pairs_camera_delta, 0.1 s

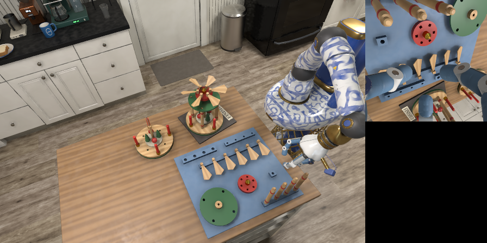R 389 140 841, -39 51 76, -89 -40 -19, 37, tips 0 -26 146, 23 13 146, -24 13 146. Base. Camera 1033, -8 -61 -79

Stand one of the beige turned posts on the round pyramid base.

position x=-7 y=+46 z=-36 rotation rx=+0.9 ry=-3.7 rz=-1.1 grip=+1 thumb thumb_x=+0 thumb_y=+0 thumb_z=+0 index index_x=+0 index_y=+0 index_z=+0 middle middle_x=+0 middle_y=+0 middle_z=+0 | base forward=+0 left=+0 turn_left=+0.0
